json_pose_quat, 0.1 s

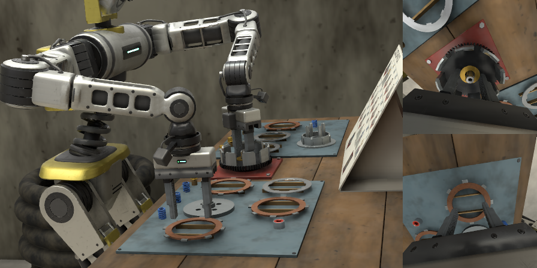R 380 -435 46, 0 0 -100, -100 -10 0, 56. L 380 4 36, 0 0 -100, 71 -70 0, 43. Base. Camera 801 -1585 471, -31 93 -22, 95 29 -10
{"right": {"position": [0.380, -0.435, 0.046], "rotation": [0.000, -0.740, 0.672, 0.001], "gripper": 0.056}, "left": {"position": [0.380, 0.004, 0.036], "rotation": [0.000, 0.922, 0.388, 0.000], "gripper": 0.043}, "base": [0.000, 0.000, 0.000]}

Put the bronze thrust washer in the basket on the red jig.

{"left": {"gripper": 0.054}}
